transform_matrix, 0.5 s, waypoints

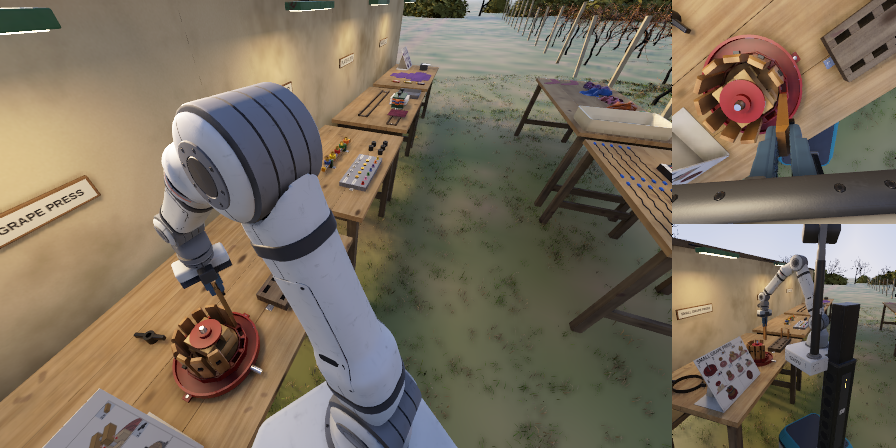R 475 184 287, 0 -1 -100, 13 -99 1, 11. Base. Camera -4 108 844, 64 -38 -67, -50 -86 0
matrix: 0.992 0.128 0.003 0.475 0.128 -0.992 -0.006 0.184 0.003 0.007 -1.000 0.287; gripper: 0.011
base: 0.000 0.000 0.000

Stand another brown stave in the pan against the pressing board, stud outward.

matrix: 0.992 0.128 0.003 0.475 0.128 -0.992 -0.007 0.184 0.002 0.007 -1.000 0.205; gripper: 0.000
base: 0.000 0.000 -0.001
